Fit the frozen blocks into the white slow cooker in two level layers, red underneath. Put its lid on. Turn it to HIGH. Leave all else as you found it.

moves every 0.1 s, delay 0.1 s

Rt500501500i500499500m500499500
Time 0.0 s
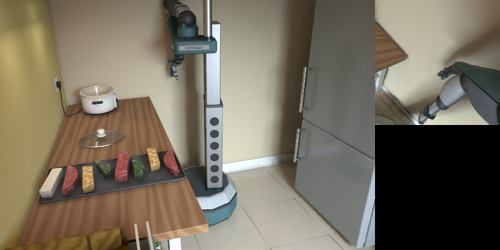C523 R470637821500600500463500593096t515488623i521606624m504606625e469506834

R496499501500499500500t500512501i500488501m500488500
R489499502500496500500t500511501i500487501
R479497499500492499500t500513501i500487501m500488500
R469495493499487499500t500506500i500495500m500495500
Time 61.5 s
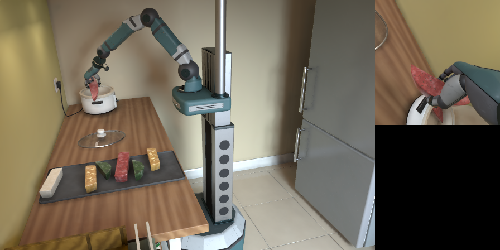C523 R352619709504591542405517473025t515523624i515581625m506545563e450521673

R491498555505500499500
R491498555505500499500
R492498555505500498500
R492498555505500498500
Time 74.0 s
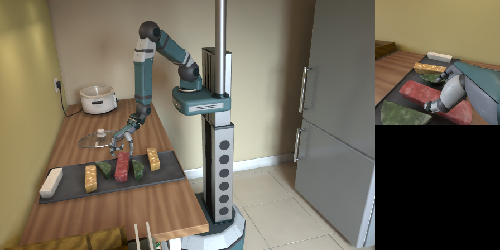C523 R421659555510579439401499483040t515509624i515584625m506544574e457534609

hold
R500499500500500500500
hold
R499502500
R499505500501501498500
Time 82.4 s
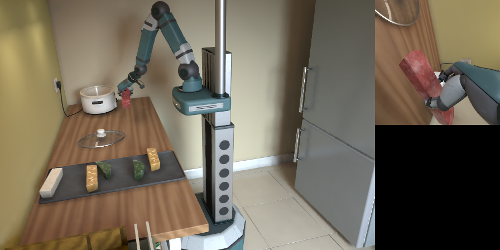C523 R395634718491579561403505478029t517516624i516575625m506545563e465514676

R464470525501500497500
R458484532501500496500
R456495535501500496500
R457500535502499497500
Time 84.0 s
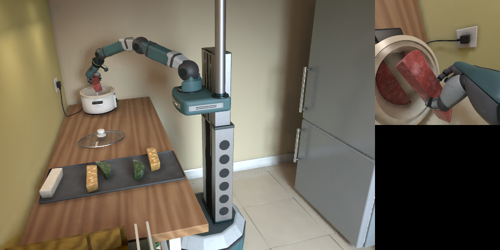C523 R334626771503578563407526473029t515516624i518575626m506545563e431560701

hold
hold
hold
R499503500500500499500
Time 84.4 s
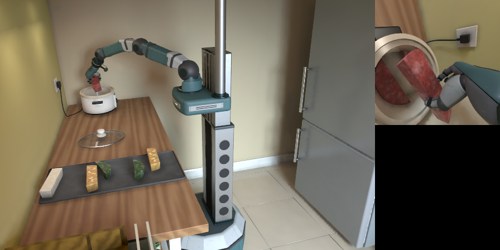C523 R333626771503577563407526473029t517516624i518575626m506545563e431562701

R497509501498501498500
R496517501497502497500
R496524500497502497500
R498529500498501498500
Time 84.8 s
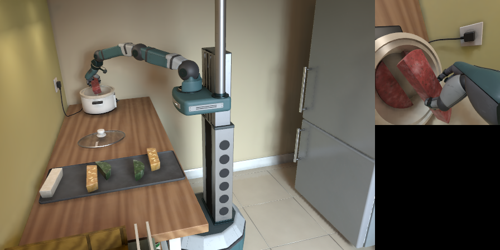C523 R332632772506579561408528473029t517516624i518575626m506545563e429569703

R500530500
R501526500
R500520500
R501516500
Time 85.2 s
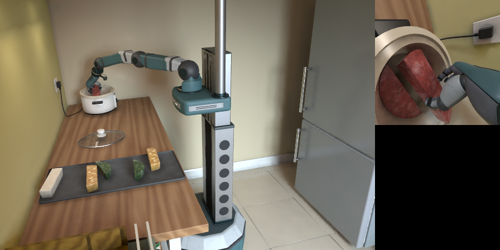C523 R332644772508580559408528474029t517516624i518575626m506545563e427580704

R501514500
R502513500
R501512500
R502512500
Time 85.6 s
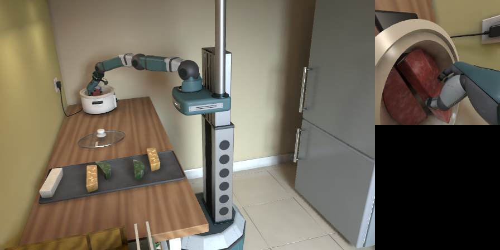C523 R332652772508580560408528474029t517516624i518575626m506545563e427584704

R502510500
R501504500
hold
hold
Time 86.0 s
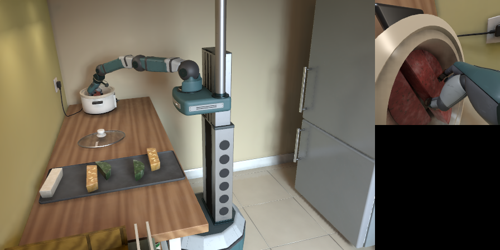C523 R333655772507580560408528474029t517516624i517575625m506545563e427586704

R500499500500500500500
hold
hold
hold
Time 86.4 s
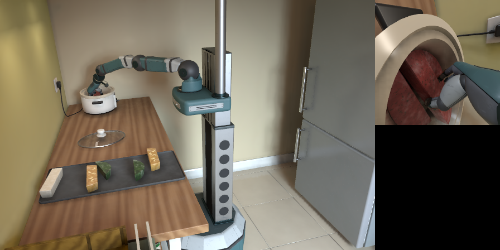C523 R332655772507580560408528474029t517516624i517575625m506545563e427586704

R500499499
hold
hold
hold
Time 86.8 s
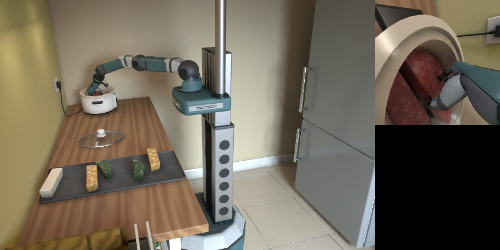C523 R332655771507580560408528474029t517516624i517575625m506545563e427586704

Rt503533492i502468490
R501500501t501516498i500485497
Rt500499500i500501500
Rt500498500i501503500
Rt499497499i501505500
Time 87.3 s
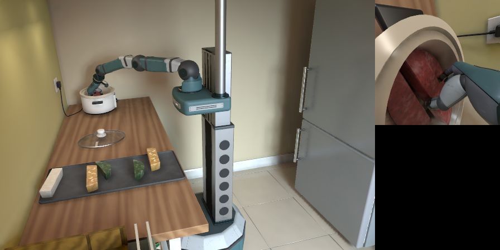C523 R332655771507580560408528474030t518514625i517575625m506545563e427586704

Rt499495499i500507500m500499503
Rt498497500i498508500m500499507
Rt498499500i498508500m500498507
Rt498501500i498507500m500500507
